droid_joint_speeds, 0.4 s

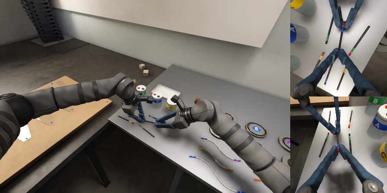R joints 35 28 -44 97 -131 73 -55, 556 -4 24, 20 72 -67, 96 -27 0, 4. L joints 69 34 -83 92 -128 80 -72, 578 83 16, 14 -28 -95, -95 25 -21, 0. Camera 111 11 582, 75 9 -66, 12 -99 0

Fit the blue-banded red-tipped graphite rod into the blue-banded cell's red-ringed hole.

[0.02, 0.01, -0.01, 0.00, 0.01, 0.02, -0.02, 1.00, 0.09, 0.12, 0.03, 0.04, 0.11, 0.07, -0.13, 0.88]
